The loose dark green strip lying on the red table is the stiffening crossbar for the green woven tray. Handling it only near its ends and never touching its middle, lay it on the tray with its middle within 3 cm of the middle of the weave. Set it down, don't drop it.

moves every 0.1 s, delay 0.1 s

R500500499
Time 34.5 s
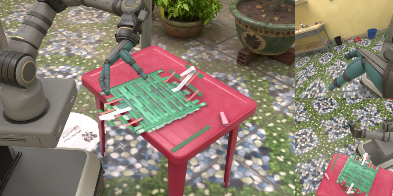C539 R486616413539557428408519465081t513490603i518589604m503590605e426593500

Rm500499500
Ri498500500m500484499
Ri496500500m500463488
Ri496500500m501453468
Ri497500500m502465463
hold
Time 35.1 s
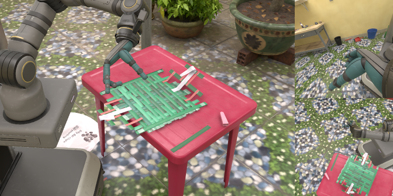C539 R486616413539557428408519465063t513490603i514589604m504541577e426593500

hold
Rm500499494
Rm500500496
R503505500500495502500t500506501i500495501m500500497
R506514501500488504500t500509500i500490498
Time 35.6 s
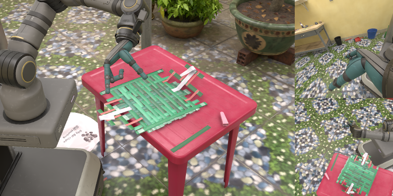C539 R486616413540557428409518464059t513491604i513587604m505537563e426593500

R510522503500482507500t500512495i500487493
R511526503500480508500t500513488i500487486
R511526503500479508500t500511487i500489489
R511526503500479508500t500511491i500490494
R511525503500479508500t501511496i501490499
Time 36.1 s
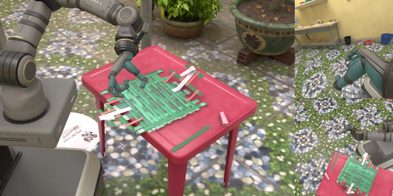C539 R491627415552562442422508438029t513510592i513566592m505536563e421592502

R512525503500479508500t501509499i501495500
R511525502500479508500t500504500i500496500
R512526502500479508500t500501500
R511526502500479508500
R512526502500479507500t500501500
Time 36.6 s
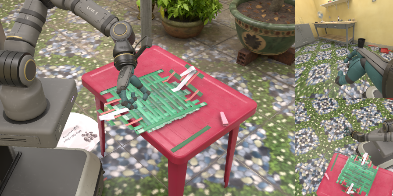C539 R497639417560569460445499416018t514518591i514560592m505536563e418590501

R511525503500479507500t500500499i500498499m500500499
R512525503500479508500t500503499i501495499m500500498
R512525503500479508500t500501500i500501500m500501500
R512526503500479508500i500502500m500500501
R512526503500479508500m500500501
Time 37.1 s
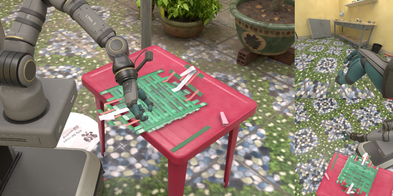C539 R502651419561576480475494403016t514520591i514559591m505537562e420587497

R512526503500479508500
R512525503500479508500
R512525503500479508500
R512525503500479508500
R512526504500479507500
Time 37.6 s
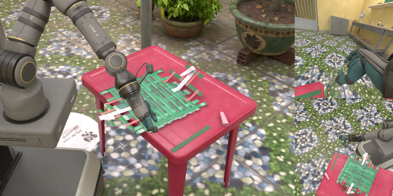C539 R507662421556583496505492400016t514519591i514559591m505537562e426585492

R512525504500479507500
R512525504500479508500
R512525504500479508500
R512525505500479508500e521501476
R511526505500479508500
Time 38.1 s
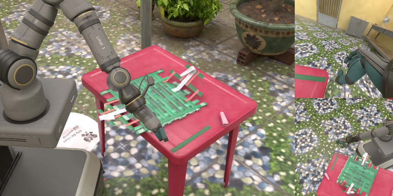C539 R512673424544589512538494408016t514519591i514559591m505537562e435583482

R511526505500480508500
R511526505500482507500
R511525506500485505500e519514490
R508519505500490503500e515514498
R504511502e508509502
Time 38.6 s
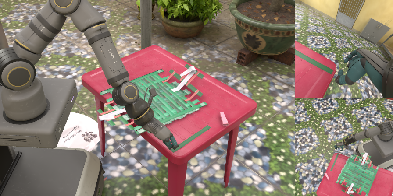C539 R517686427528593522563499423016t514519591i514559591m505537562e445588474

R501503500e503503501
Re500501500
hold
hold
R504503503e503505504
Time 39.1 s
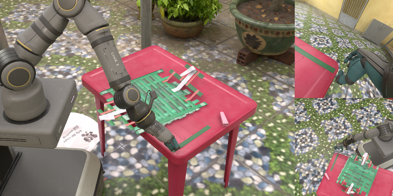C539 R517687427528593523564499423016t514519591i514559591m505537562e446589474

R510509507e507513510
R514515511500499501500e511521515
R515519512e512527517
R512521510e511528518
R509520506e509529517
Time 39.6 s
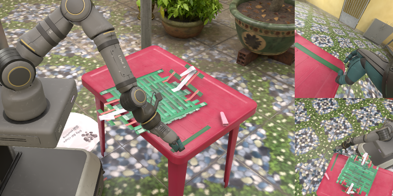C539 R522693431527594523565500424016t514519591i514559591m505537562e450597479

R505516503e506523514
R503513501
R501508501
R500505500
hold
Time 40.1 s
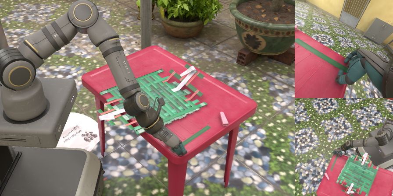C539 R523698432527593523565500424016t514520590i514559591m505537562e452604483

hold
R500504500500500500500t500503501i500498501
Rt500504501i500496501
Ri500496501
Ri500496501
Rt500503501i500496501
Ri501496501
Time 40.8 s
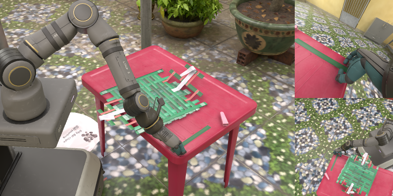C539 R523698432527593523565500424011t515523590i515555591m505537562e452604483

Rt499503500i500496500
Rt499503500i500496500
Rt499503501i500496501
Rt499501501i500501501
Rt499501499i500498499m500500499
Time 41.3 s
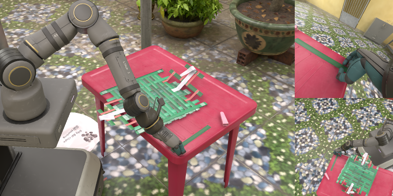C539 R523698432528593523564500424006t515525590i515550592m505537562e452604483

Rt500504498i501496497m500500497
R500503500t500506498i501493497
R500498500t500506498m500500497
R500493500t500507498m500500497
R500488500i502492497
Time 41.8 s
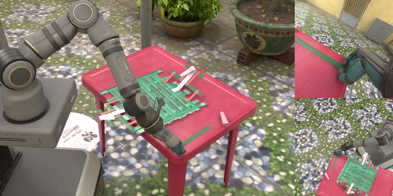C539 R523697432527593523565500424006t515525590i515550591m505537558e451603483

R500485499t500505498i501495498m500500497
R500484499t499503499i500497499
R500485499m500500498e494489499
R500489500m500501498
Rm500501499
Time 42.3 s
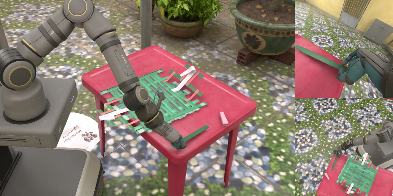C539 R523691432527593523565500424006t514525591i515550592m505537555e449597481

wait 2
Rt501505498i501496498
Rt501506497i501495497
R500499499501500498500m500500499
R500497499503500497500t501508497i501493497
R500495499504500495500
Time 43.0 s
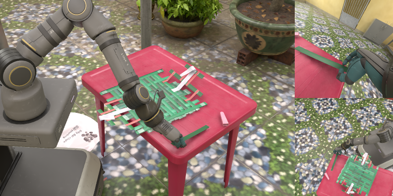C539 R523691432528593523565500424006t515525591i515550591m505538554e449597482

R500494500505500495500m500500499
R500496500
R500497500502500498500
R500499499
hold
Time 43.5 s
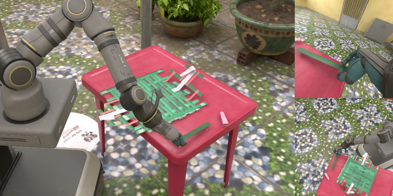C539 R524689432533590528565500424006t515525591i515550592m505538553e449598482

hold
R495492510501496499500
R490484522501493499500
R484479536502488498500
R480481544503485498500
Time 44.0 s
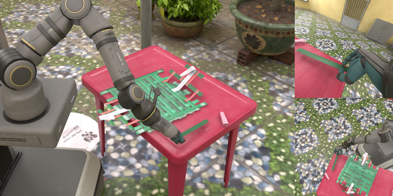C539 R521685437533589531569500427006t515525591i515550592m505538553e444593485

R478486550503483498500
R477491552503483498500t501509496i502492496
R477497553503483499500t501510495i502491495
R476502552504483499500t501512494i502489494
R477509550504483499500t501508496i501493496
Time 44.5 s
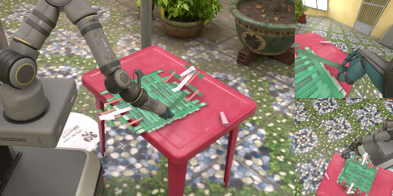C539 R512680458527587541583500444006t515526591i516550592m505538553e434587489

R479515546504484498500
R484522538503485498500
R488527529503487498500t501507497
R492528518502492499500e509527517
R495526510501496500500
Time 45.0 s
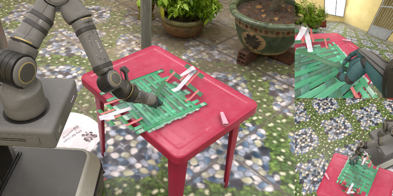C539 R503689478518584551595500468006t515525591i516550592m505538553e432594497

R497521505
R499516502
hold
hold
hold
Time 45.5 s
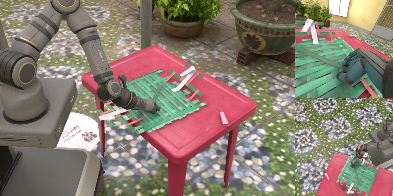C539 R502696480517584552595500469006t516525591i516550592m505538553e434600500

R500500499
hold
Rt500504498i500497498
R500499500t499500500i500499500
Rt500499500i500501500
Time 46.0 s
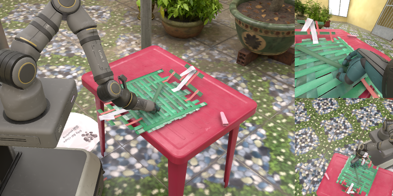C539 R502697480517584552595500469006t516525591i516550592m505538553e434600500

R500498500t500498500i500502500
R501496499t500497500i500503500
R500493499t499493501i499508500m500499504
R500487499t498489500i498513500m500500505
R499480498t497490500i498513499m500500505
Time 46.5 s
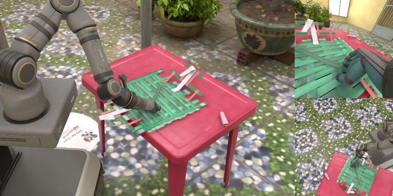C539 R502695480517584552595500469011t515522591i516554592m505537554e433599500

R499471494m500500505
R499463489t499497499m500500504
R498458482m500500503
R496455475m500500502
R495458469
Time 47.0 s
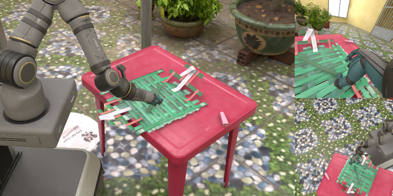C539 R501682477517584552595500469027t513512590i514567591m505537561e428587493

R495464469e485473470
R496475475
R498487486
hold
hold
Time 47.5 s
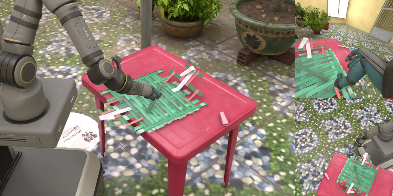C539 R499668466517584552595500469027t513512590i514567591m505537562e422576482

hold
hold
hold
hold
hold
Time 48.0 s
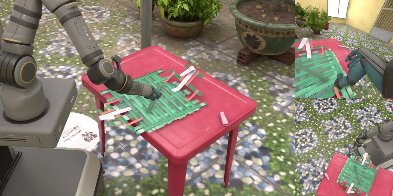C539 R499668466517584552595500469027t513512590i514567591m505537562e422576482

hold
hold
hold
hold
hold
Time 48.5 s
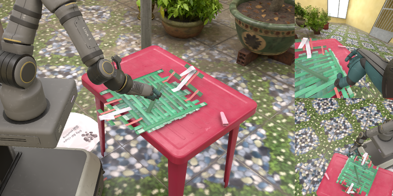C539 R499668466517584552595500469027t513512590i514567591m505537562e422576482

done
